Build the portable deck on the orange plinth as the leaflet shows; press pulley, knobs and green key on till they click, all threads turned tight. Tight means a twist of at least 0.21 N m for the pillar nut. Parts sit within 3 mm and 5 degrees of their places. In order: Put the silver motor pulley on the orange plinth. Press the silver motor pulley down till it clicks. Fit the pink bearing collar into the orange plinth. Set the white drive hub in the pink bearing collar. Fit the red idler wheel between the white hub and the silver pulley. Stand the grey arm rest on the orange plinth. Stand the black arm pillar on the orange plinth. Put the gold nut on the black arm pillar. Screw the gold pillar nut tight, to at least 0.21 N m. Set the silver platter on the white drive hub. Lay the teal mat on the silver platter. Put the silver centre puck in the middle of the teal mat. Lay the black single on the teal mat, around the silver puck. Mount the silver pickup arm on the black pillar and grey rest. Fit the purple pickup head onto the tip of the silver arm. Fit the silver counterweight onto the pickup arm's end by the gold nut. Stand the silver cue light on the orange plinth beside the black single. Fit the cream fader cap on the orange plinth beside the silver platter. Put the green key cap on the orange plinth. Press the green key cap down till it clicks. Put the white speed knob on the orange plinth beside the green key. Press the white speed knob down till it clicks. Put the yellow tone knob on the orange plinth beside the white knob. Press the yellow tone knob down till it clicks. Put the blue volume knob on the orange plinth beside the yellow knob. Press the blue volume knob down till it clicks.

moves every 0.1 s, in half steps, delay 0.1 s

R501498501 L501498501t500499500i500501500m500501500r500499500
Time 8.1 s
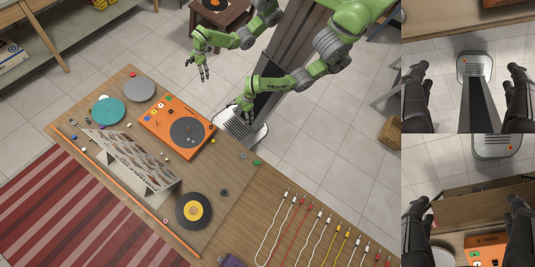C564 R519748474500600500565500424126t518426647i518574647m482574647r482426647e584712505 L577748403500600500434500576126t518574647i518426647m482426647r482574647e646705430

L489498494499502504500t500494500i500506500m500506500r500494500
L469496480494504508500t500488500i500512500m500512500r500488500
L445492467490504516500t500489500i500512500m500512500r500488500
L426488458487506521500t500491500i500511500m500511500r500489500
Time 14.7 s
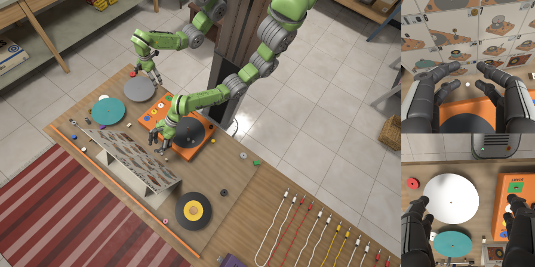C564 R452741451500600500578500437126t518426647i518574647m482574647r482426647e510705494 L471738349457582463435500576026t518521647i518479647m482479647r482521647e560705414

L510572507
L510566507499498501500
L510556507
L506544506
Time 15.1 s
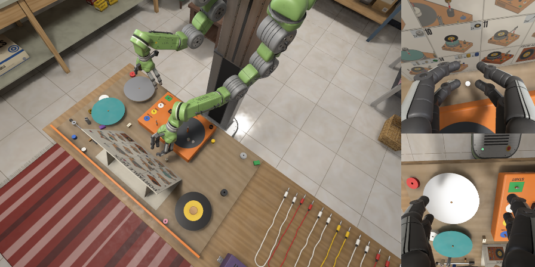C564 R452741451500600500578500437126t518426647i518574647m482574647r482426647e510705494 L472752350457582462434500575026t518521647i518479647m482479647r482521647e563710416

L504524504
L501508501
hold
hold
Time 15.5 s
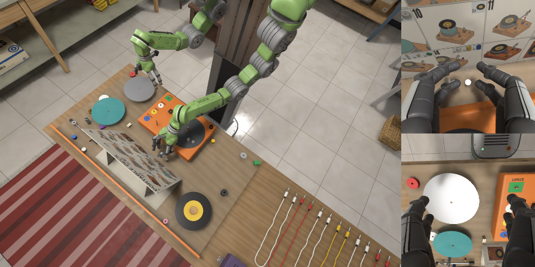C564 R452741451500600500578500437126t518426647i518574647m482574647r482426647e510705494 L473758351457582462434500575026t518521647i518479647m482479647r482521647e564711417

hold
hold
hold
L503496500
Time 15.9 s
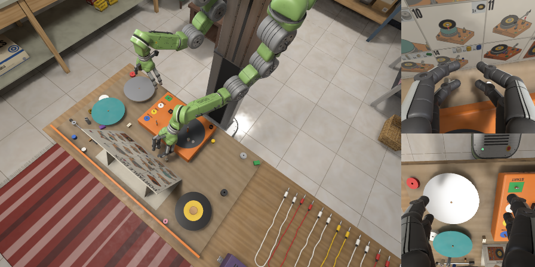C564 R452741451500600500578500437126t518426647i518574647m482574647r482426647e510705494 L473758351457582462434500575026t518521647i518479647m482479647r482521647e564711417

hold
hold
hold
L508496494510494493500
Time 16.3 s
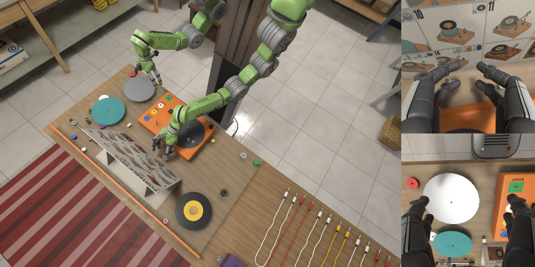C564 R452741451500600500578500437126t518426647i518574647m482574647r482426647e510705494 L473758351457582462434500575026t518521647i518479647m482479647r482521647e564711417

L517492486521490487500
L520488480524486484500
L523490480525486483500
L521488482524486482500
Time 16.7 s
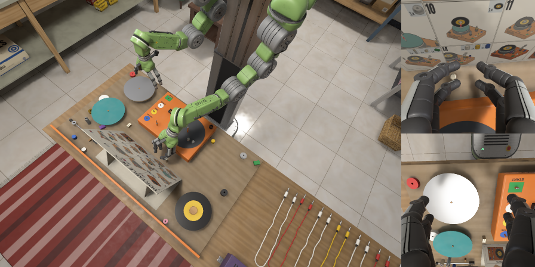C564 R452741451500600500578500437126t518426647i518574647m482574647r482426647e510705494 L476757348466589470428496570026t518521647i518479647m482479647r482521647e560708413

L521488482524486482500
L521490482523484480500
L521490482523484480500
L521490482523484480500
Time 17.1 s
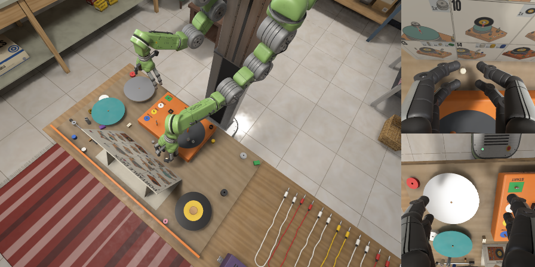C564 R452741451500600500578500437126t518426647i518574647m482574647r482426647e510705494 L480756344481597483421495561026t518521647i518479647m482479647r482521647e553701405

L521488482521484479500
L521490482520484480500
L520490483518484482500
L516492490513490487500
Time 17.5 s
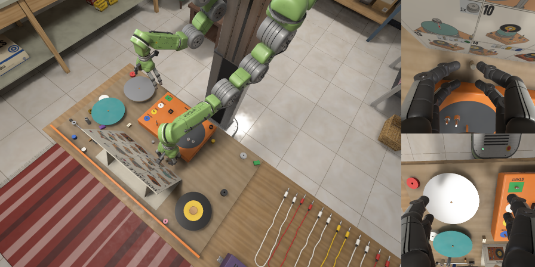C564 R452741451500600500578500437126t518426647i518574647m482574647r482426647e510705494 L485754341496600497414498551026t518521647i518479647m482479647r482521647e546692395

hold
hold
hold
hold
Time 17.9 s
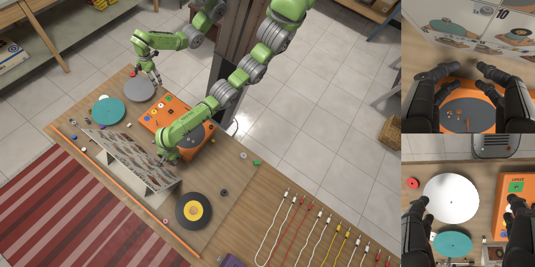C564 R452741451500600500578500437126t518426647i518574647m482574647r482426647e511705494 L486753340500600501412499548026t518521647i518479647m482479647r482521647e543688392

hold
B500497500
B499487500
B498473500
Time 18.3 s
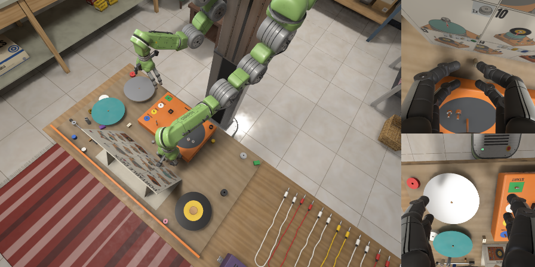C564 R452741451500600500578500437126t518426647i518574647m482574647r482426647e510705494 L486753340500600501412499548026t518521647i518479647m482479647r482521647e543688392

B496460501
B495451501
B495446500
L497498506499500499500 B496446500
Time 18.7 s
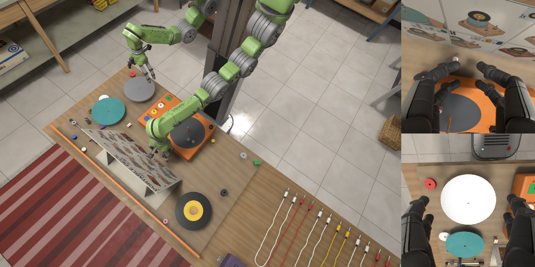C564 R440741463500600500578500438126t518426647i518574647m482574647r482426647e500705504 L474753352500600501412499548026t518521647i518479647m482479647r482521647e533688402

B496452500
B496462501
B497475500
B499489500
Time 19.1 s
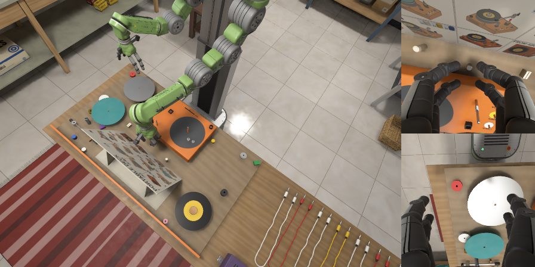C564 R425742476501600500578499438126t518426647i518574647m482574647r482426647e485705518 L459753365501600500412501548026t518521647i518479647m482479647r482521647e518687415

hold
hold
hold
hold
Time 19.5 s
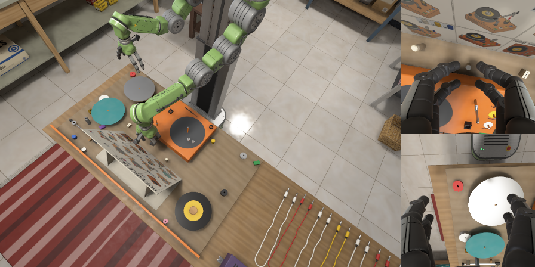C564 R426741476500600500578500438126t518426647i518574647m482574647r482426647e484705520 L460754365500600501412500548026t518521647i518479647m482479647r482521647e517687417

hold
hold
hold
hold
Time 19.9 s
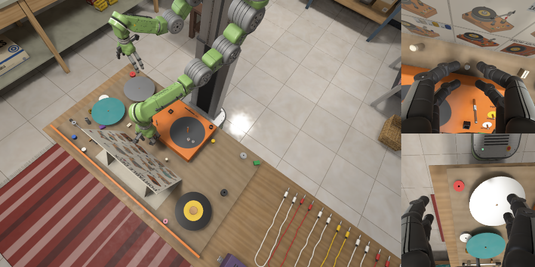C564 R425741477500600500578500438126t518426647i518574647m482574647r482426647e484705520 L459753366500600500412500548026t518521647i518479647m482479647r482521647e516687417

hold
hold
L503514500
L504528501
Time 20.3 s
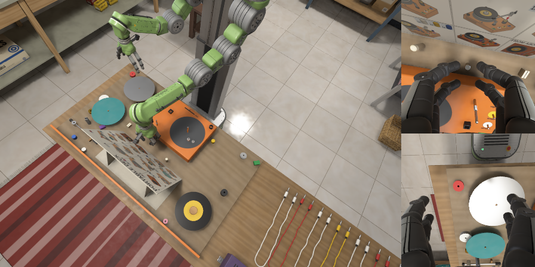C564 R425741476500600500578500438126t518426647i518574647m482574647r482426647e483705520 L459754365500600500412500548026t518521647i518479647m482479647r482521647e516687417

L504534501
L503530500
L503518500
L504508501
